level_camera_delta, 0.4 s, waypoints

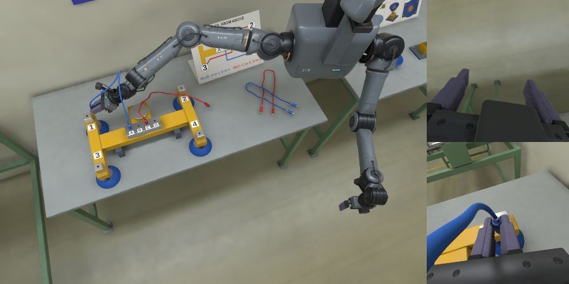R -547 1135 713, -85 50 -16, -19 0 98, 14. L 672 1331 298, 0 100 0, -100 0 -1, 94. Base. Camera 1335, 1 90 43, 100 -1 0

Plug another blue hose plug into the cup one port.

R459511497500499501486 L500500499 B500500500
